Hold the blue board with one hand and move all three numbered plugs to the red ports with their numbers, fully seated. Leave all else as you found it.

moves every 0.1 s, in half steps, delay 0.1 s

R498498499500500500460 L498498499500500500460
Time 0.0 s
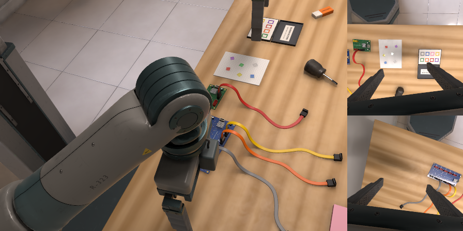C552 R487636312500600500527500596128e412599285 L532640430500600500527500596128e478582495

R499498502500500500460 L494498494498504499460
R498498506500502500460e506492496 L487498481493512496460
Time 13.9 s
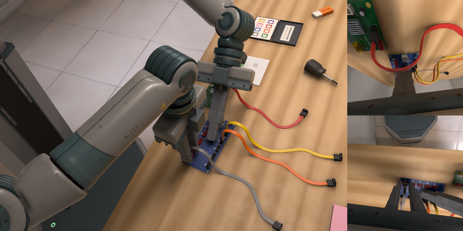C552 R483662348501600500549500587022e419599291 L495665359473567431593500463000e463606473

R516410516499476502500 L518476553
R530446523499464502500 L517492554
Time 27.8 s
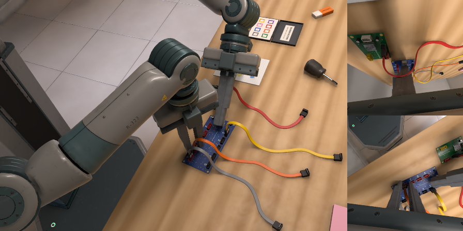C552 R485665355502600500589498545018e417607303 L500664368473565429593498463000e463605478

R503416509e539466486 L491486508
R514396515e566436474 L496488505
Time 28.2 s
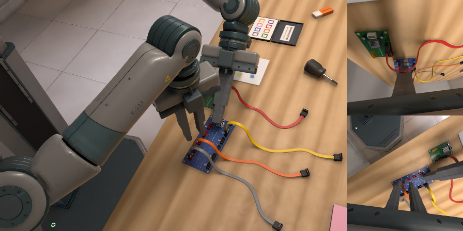C552 R487652356502600500589498545021e422603301 L499663369473568432593500463000e464604480

R595494551501500504500 L497518501
R594528547 L497524501
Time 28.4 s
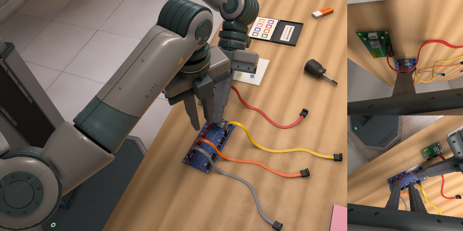C552 R493648360501600500589499545021e430597301 L499663369473568432593500463000e464604480

R564554528 L497526501
R534568512 L497532503
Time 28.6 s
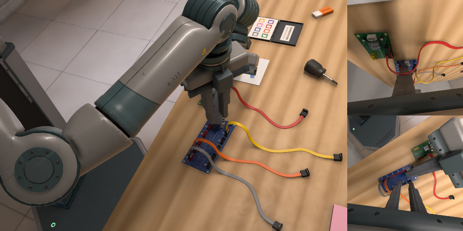C552 R501651364499600500589501545021e436594307 L499664369473568432593500463000e463604480

R513564500
R506550496 L497532501
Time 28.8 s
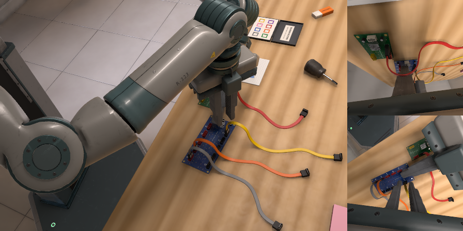C552 R503656365499600500589501545021e438593311 L499664369473567431593499463000e463604479

R504530495
hold
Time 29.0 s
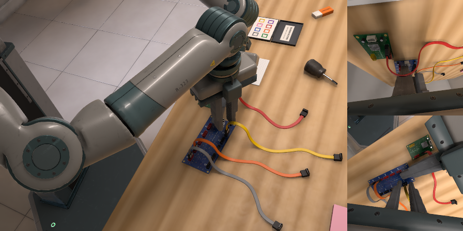C552 R504660365500600500589500545021e437595313 L499664369473566430593499463000e463604479

hold
hold
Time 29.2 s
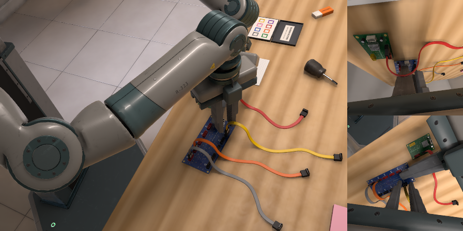C552 R504661364500600500589500545021e437595313 L499664369472566430593499462000e463604479

hold
R501506498
R503510499500502500500
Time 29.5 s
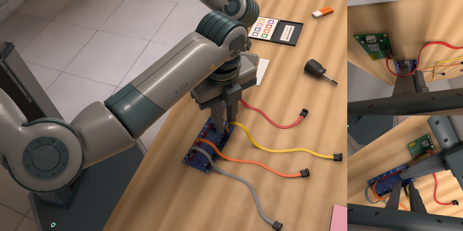C552 R504661364500600500589500545021e437596313 L499664369472566430593499462000e463604479

R503518499
R500520500
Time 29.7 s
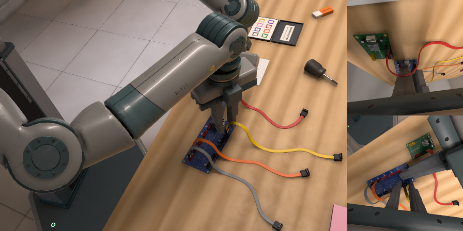C552 R504662364500600500589500545021e437596313 L499664369472566430593499462000e463604479

R501518498
R501512498
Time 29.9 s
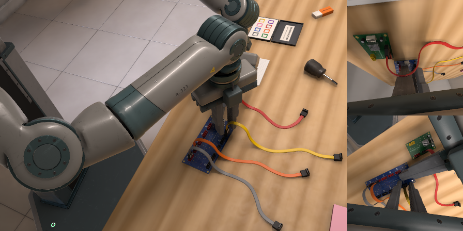C552 R504664365500600500590500544021e436596313 L499664369472566430593499462000e463604479

R501506498
hold
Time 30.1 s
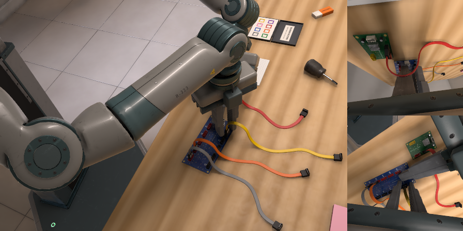C552 R504665364500600500590500544021e436597314 L499664369472566430593499462000e463604479

hold
R501500498500500500478
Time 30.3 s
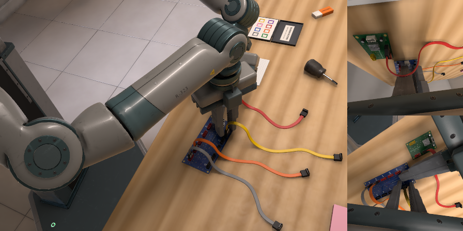C552 R504665364500600500590500544021e436597314 L499664369472566430593499462000e463604479

hold
hold
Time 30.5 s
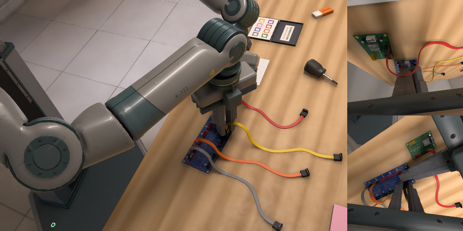C552 R504665364500600500590500544014e436597314 L499664369472566430593499462000e463604479

hold
R501498498
R501492498
R501488498
R501482498
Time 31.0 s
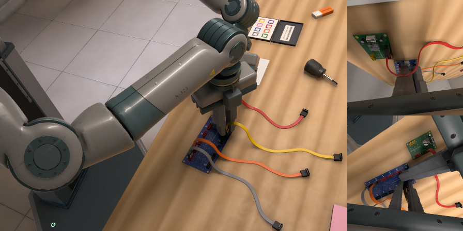C552 R504665364500600500590500544013e436597314 L499664369472566430593500462000e463604479

R501478498
R500478500
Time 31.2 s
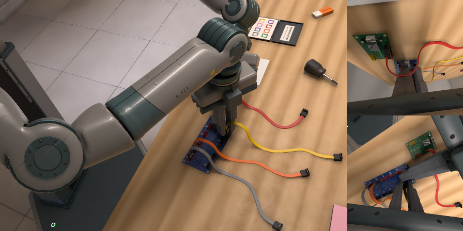C552 R504664364500600500590500544013e436597313 L499664369472566430593500462000e463604479

R501486498
hold
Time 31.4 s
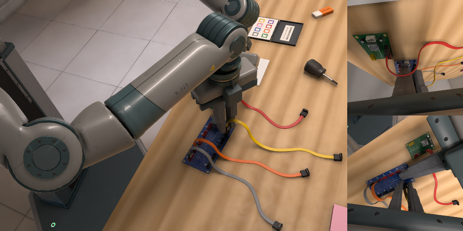C552 R504662364500600500590500544013e436596313 L499664369472566430593499462000e463604479

R501500498
hold
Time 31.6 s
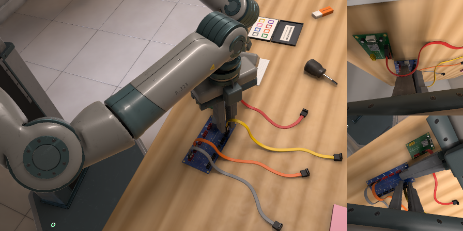C552 R504661364500600500590500544013e437596313 L499664369472566430593499462000e463604479

hold
R489498488
R476496477e485502470
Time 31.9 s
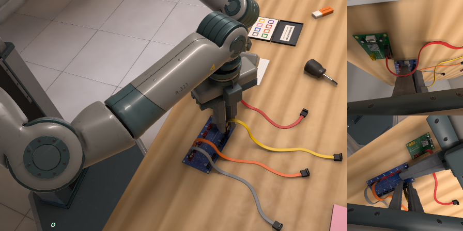C552 R504661364500600500590500544013e437596313 L499664369472566430593499462000e463604479

R453498471e471510454
R435502474
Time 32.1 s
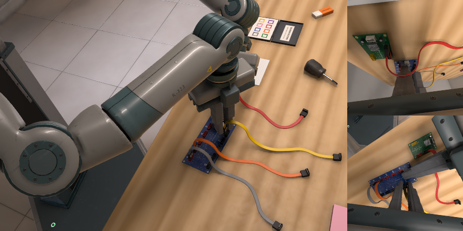C552 R502661363501600500590500544013e436596311 L499664369472566430593499462000e463604479

R428506482
R436506491499500502500
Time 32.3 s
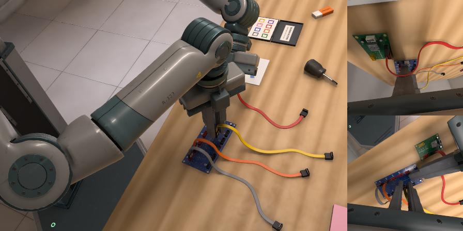C552 R497661361501600500590499544013e432597307 L499664369472566430593499462000e463605479

R451506496
R466504499
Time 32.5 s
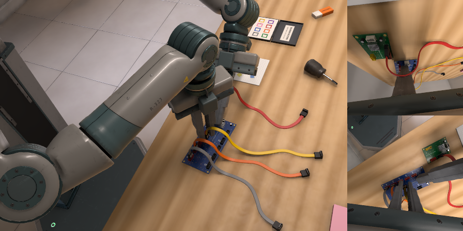C552 R491662360501600500590499544013e428599304 L499664369472566430593499462000e463605479

hold
hold
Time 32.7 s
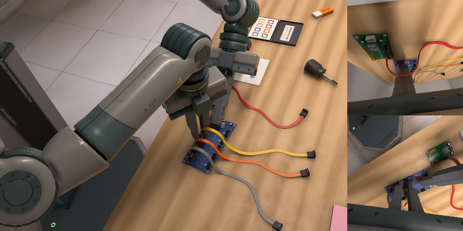C552 R488662360500600500590500544013e427600303 L499664369472566430593499462000e463605479

hold
hold
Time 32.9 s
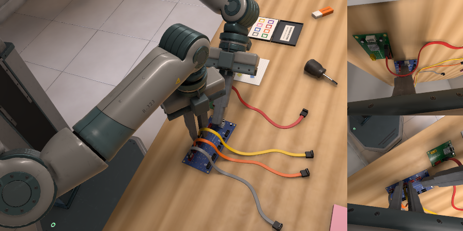C552 R488662360500600499590500544013e426601303 L499664369472566430593499462000e463605479

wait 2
R500502500
R500504500502500501500
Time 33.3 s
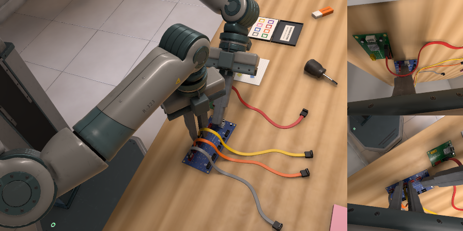C552 R488662360500600499590500544013e426601303 L499664369472566430593499462000e463605479

hold
R501506498
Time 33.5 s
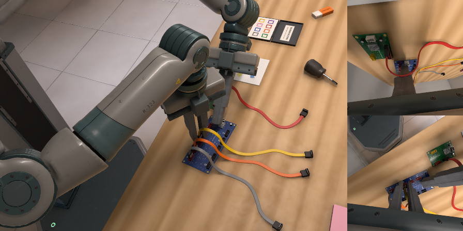C552 R488662360500600500590500544013e426601303 L499664369472566430593499462000e463605479

R501508498
R501510498
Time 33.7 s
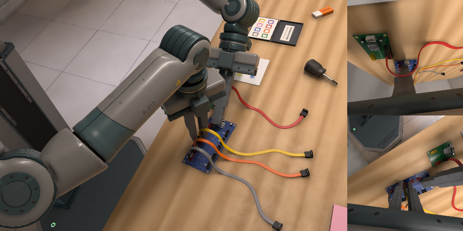C552 R488663360500600500590500544013e426601303 L499664369472566430593499462000e463605479

R500510500
R500510500
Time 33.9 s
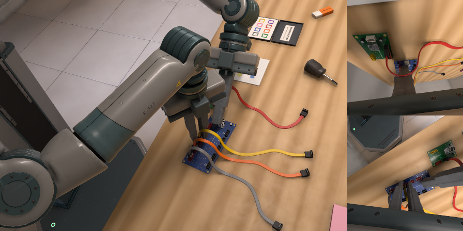C552 R488663360500600500590500544013e426601303 L499664369472566430593499462000e463605479

R500510500
hold
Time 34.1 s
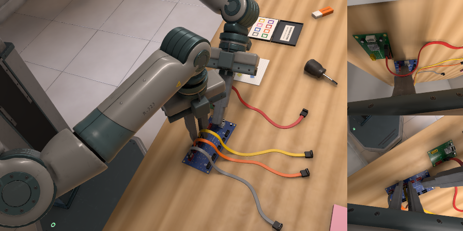C552 R488664360500600500590500544013e426601303 L499664369472566430593499463000e463605479

hold
R500514500
R500520500
R500526500
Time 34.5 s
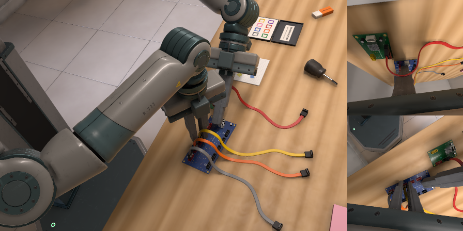C552 R488664360500600500590500544013e426601303 L499664369472566430593499463000e463605479

R500528500
R500528500
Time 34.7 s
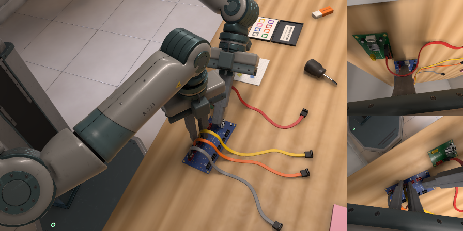C552 R488664360500600500590500544013e426601303 L499664369473566430593499463000e463605479

R500522500
R500510500
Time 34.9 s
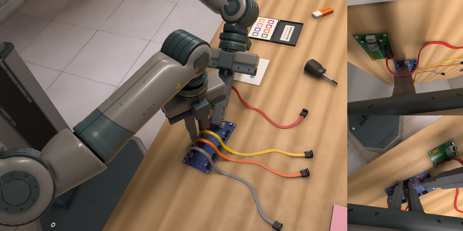C552 R488665360500600500590500544014e425602304 L499664369473566430593499463000e463605479

R500496500
R500494500
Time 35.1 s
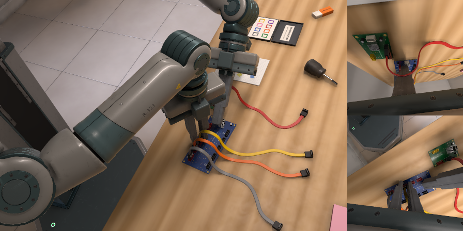C552 R488665360500600500590500544013e425602304 L499664369473566430593499463000e463605479

hold
hold
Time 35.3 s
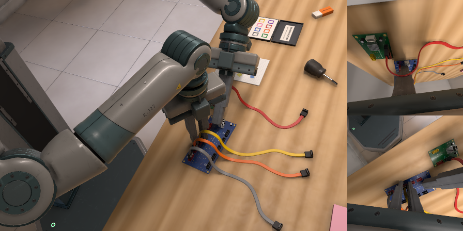C552 R488665360500600500590500544013e425602304 L499664369472566430593499462000e463605479

hold
R500498500
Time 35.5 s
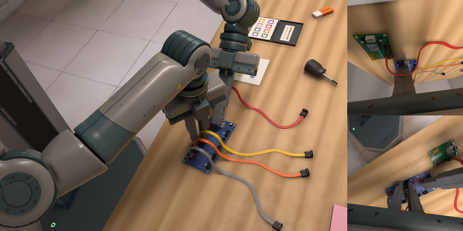C552 R488665360500600500590500544013e425602303 L499664369472566430593500462000e463605479

R500500500500500500510
R500500500500500500505
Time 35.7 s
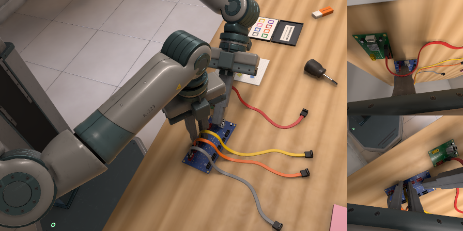C552 R488665360500600500590500544013e425602303 L499664369472566430593499462000e463605479

hold
hold
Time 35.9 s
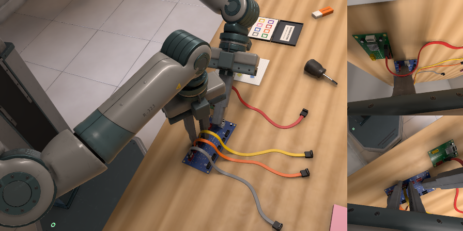C552 R488665360500600500590500544018e425602303 L499664369472566430593499462000e463605479

R499500497499500502504 L496530505
R498484499 L496512505
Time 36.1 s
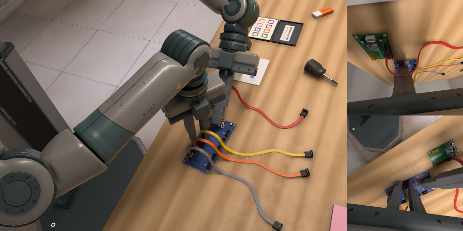C552 R488665360500600500590500544020e425602303 L499664369472566430593499462000e463605479

R497460503 L497488508
R496426505e519476487 L502452518e516476529
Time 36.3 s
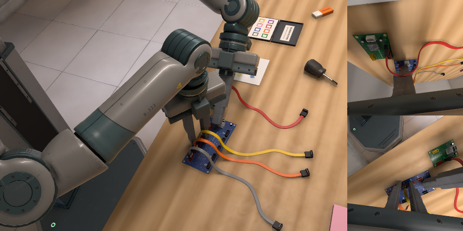C552 R488664360499600500590501544022e425602304 L499664369472567431593499463000e463605479

R491398501500500500538e530458472 L507414528503500499540e523464544
R480388489e534436448 L513392542501500498540
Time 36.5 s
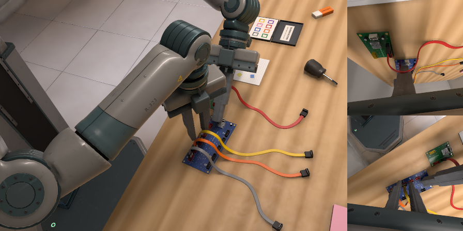C552 R488658360499600500590501544037e426601303 L500661370473568432593500463000e464604481

R470396477e531426432 L514398553500500500540
R462418468e522426427 L516414552500500500521
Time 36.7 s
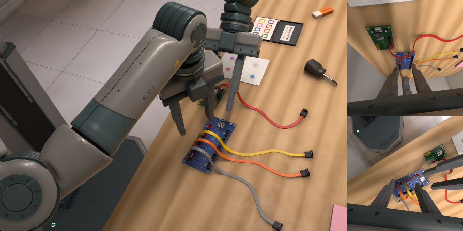C552 R487649360500600500590500544060e429596299 L501651374473568432593499463049e466600486

R463438466e514432433 L517430544
R470458471e508446446 L511450531
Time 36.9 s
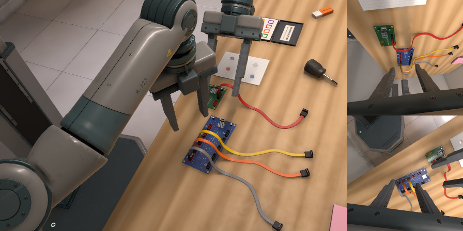C552 R484642357500600500590500544060e431590293 L502644378474568432593499463060e467597491

R478472478e505460461 L507466523
R486484487e503476478
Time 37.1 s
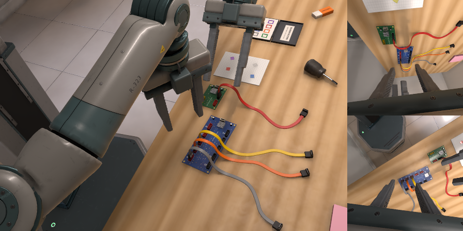C552 R481638355500600500590500544060e432585288 L503640381474568432593499463060e468594493

hold
L497496501
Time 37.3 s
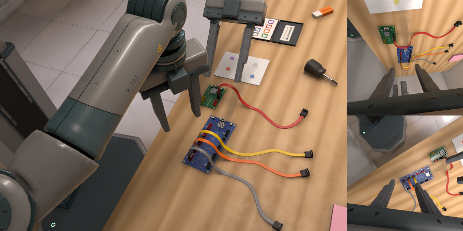C552 R481637354500600500590500544060e432583286 L504639382473568432593500463060e469593495

hold
R498500499
hold
